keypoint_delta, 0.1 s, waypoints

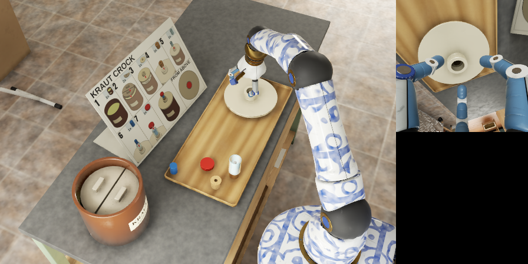R 149 1101 1038, -6 98 21, -28 -22 93, 64, tips 0 -40 147, 34 20 147, -34 20 147. Base. Camera 2068, -1 80 60, 100 2 0

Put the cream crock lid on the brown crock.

R522528525496500506504500498t500500500i500500500m500500500
